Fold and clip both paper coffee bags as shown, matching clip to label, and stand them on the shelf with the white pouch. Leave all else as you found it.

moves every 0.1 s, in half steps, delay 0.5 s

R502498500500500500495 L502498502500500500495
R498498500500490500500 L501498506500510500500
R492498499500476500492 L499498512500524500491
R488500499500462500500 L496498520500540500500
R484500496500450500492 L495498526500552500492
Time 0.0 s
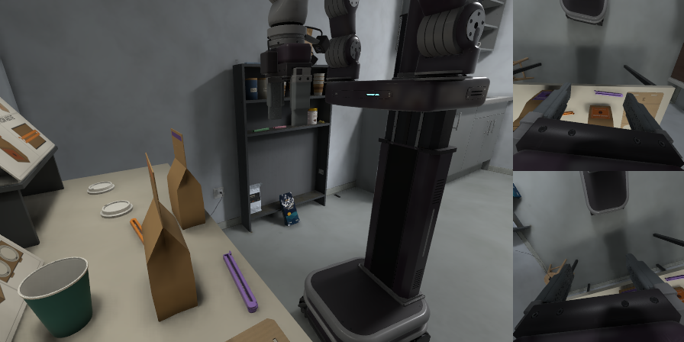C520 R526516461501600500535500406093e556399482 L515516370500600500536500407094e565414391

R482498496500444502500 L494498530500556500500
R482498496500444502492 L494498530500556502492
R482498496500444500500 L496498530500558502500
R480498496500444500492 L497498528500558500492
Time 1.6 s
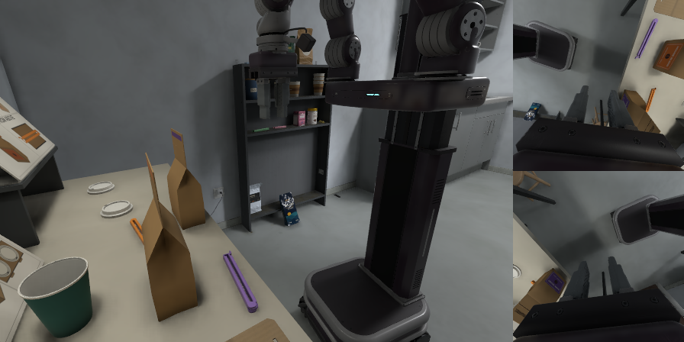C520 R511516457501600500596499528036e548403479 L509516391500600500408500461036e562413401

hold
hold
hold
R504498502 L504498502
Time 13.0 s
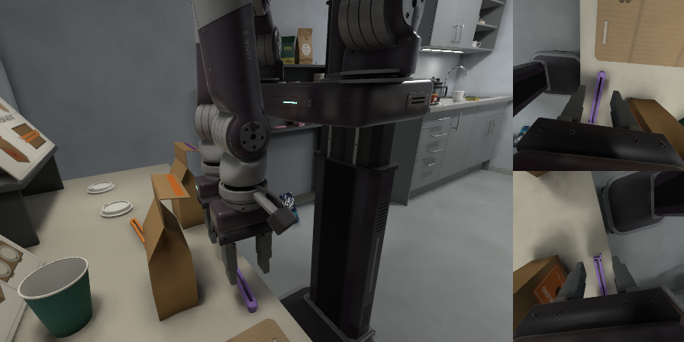C520 R482574357500600500591500541045e487449375 L495573329500600500409500459042e496446330

R500508504498500500497 L500508502498500500497
hold
R502498502 L502498502500500502497
R502498502500500502497
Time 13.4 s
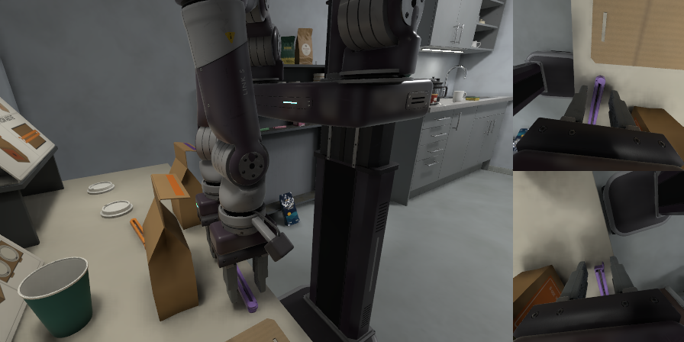C520 R482582358500600500592500539039e486457374 L495582329500600501409500459036e494454329

L500498502500500500497
R502500502500500500497
R500500502 L500498502500500500497
R500498502500500500497
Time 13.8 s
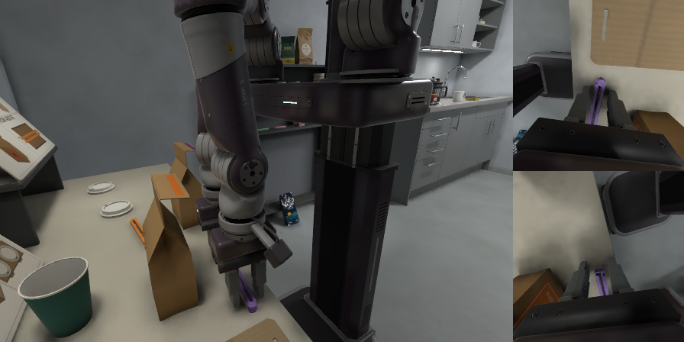C520 R482584358500600499592500539036e486458374 L495583329500600500409500459030e494455329

hold
R502498502500500500497
hold
R500498502500500500497
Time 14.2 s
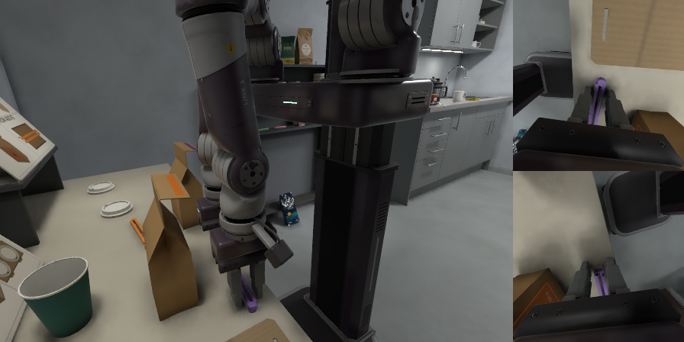C520 R482584358500600500592500539030e486458374 L495583329500600500409500459024e494455329

hold
R500498502500500500497
hold
R502500502500500500497
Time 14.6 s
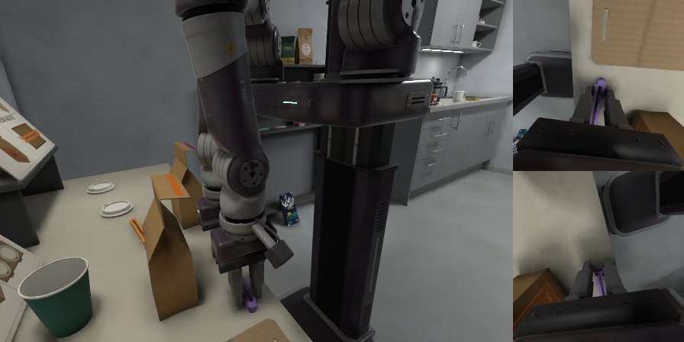C520 R482584358500600500592500539020e486458374 L495583329500600500409500459024e494455329

hold
R502498502500498500500
R500498502500488500500
R498498502498478500500
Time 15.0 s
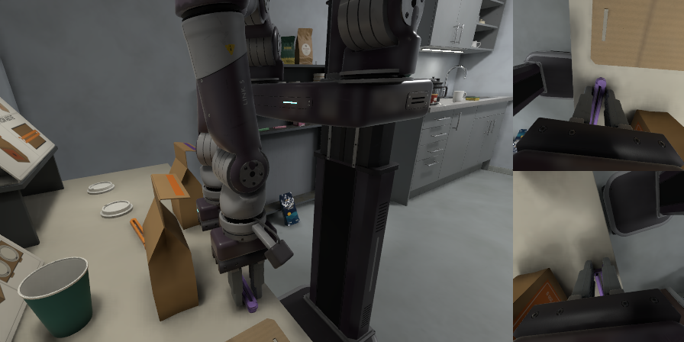C520 R482584358500600500592500539019e486458374 L495583329500600500409500459024e494455329

R498500504498474500500
R500498504500472500500
R500498504500472500500
R500498502500474500500
R500500502500484502500
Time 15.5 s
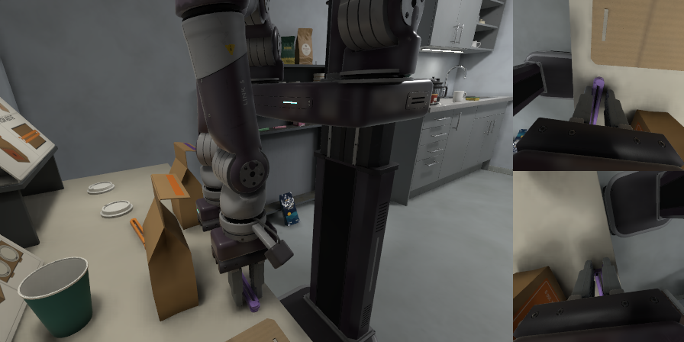C520 R482584358500600500588500547019e486458374 L495583329500600500409500459025e494455329

R500500502500494502517
R501498504500500500500
hold
R500498502
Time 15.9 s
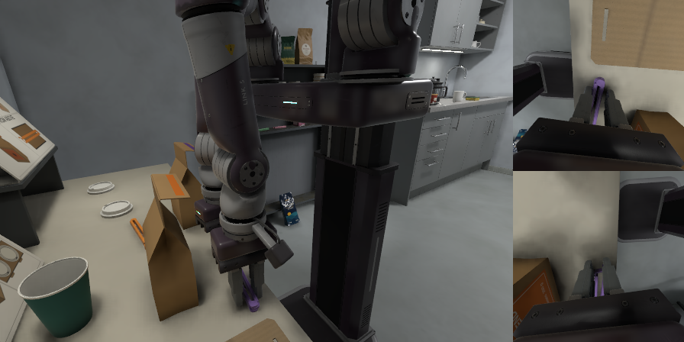C520 R481584358500600500576500565019e486458374 L495583329500600500409500459025e494455329

hold
hold
hold
hold
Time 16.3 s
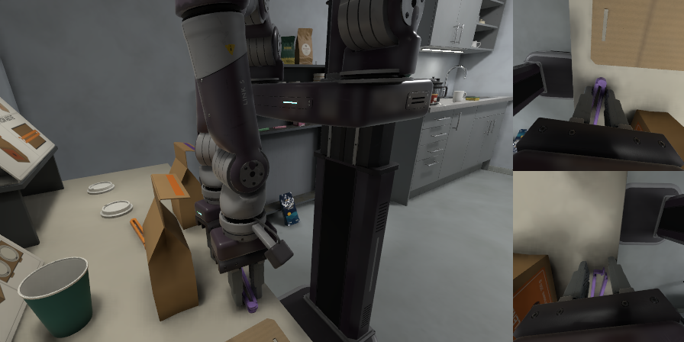C520 R481584358500600500575500566036e486458374 L495583329500600500409500459024e494455329

hold
L500498504
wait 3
R502482502500510500504 L500498502498500500493
R502464502500520500510
R500450502500528500500
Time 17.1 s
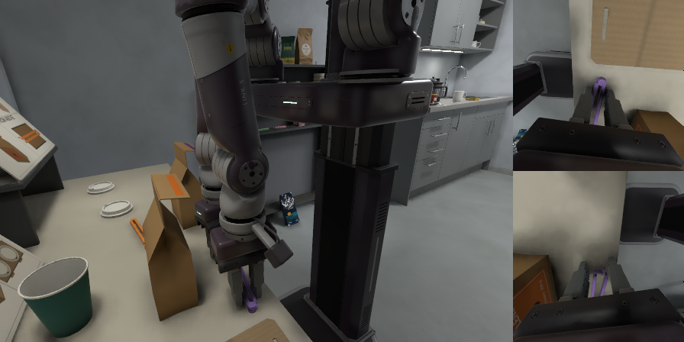C520 R481584358500600500575500566036e486458374 L494583329500600500409500459024e494455329

R500446502500532500504 L502498502
R500450502500530500500
R501460504500524500500
R501478504
R500492502500504500500
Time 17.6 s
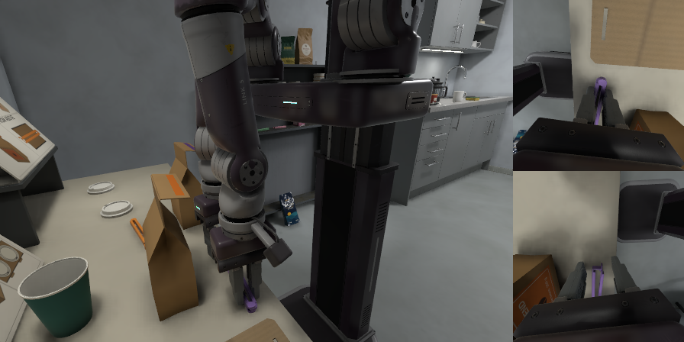C520 R481577358500600500583500555046e486451375 L494583329500600500409500459018e494455329

R500498502
hold
R502496502 L500496502
R502476502 L502478502
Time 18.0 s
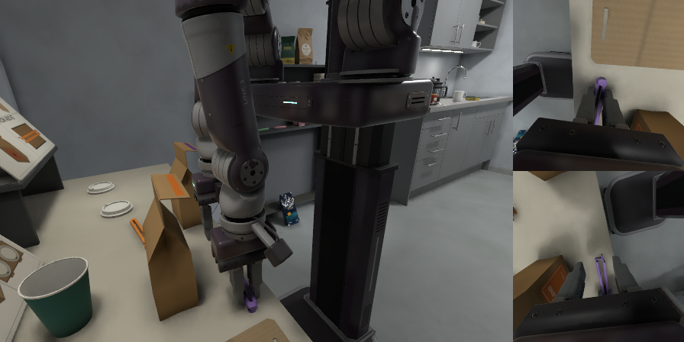C520 R481569358500600499592501540050e487444377 L494583329500600500409500459018e494455329

R502454502 L502456502
R502434502 L502430502
R501422504 L501408504
R500416504 L501396504
